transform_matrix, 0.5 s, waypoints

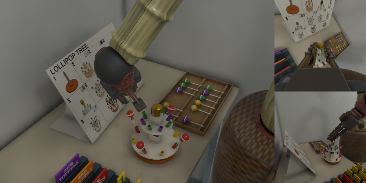R 447 181 252, 39 -55 -74, -32 -83 45, 26. Base. Camera -51 712 788, 53 -61 -59, -76 -65 0
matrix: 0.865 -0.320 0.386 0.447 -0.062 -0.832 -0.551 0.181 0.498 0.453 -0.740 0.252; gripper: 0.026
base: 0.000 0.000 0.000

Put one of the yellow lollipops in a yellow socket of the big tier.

matrix: 0.734 -0.416 0.537 0.444 -0.033 -0.811 -0.584 0.210 0.678 0.411 -0.609 0.150; gripper: 0.021
